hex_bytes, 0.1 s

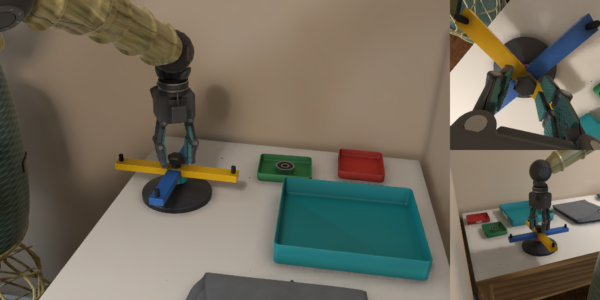R -104 510 1017, 0 100 0, 95 0 32, 50. Base. Camera 614, 0 44 90, 100 -1 0

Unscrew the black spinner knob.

8047FF804800800800CE0800800800
